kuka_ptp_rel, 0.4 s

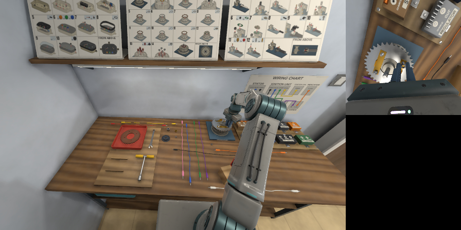R joints 28 53 14 71 -14 58 -132, 657 -225 110, 0 -1 -100, -87 -50 0, 12. Torso joints 591. Base. Head 2 41. Camera 7 154 761, 75 3 -66, 4 -100 0

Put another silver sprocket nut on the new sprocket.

PTP_REL {A1 -0.15, A2 0.11, A3 -0.01, A4 0.04, A5 -0.04, A6 -0.16, A7 0.18}
GRIP(0.2)
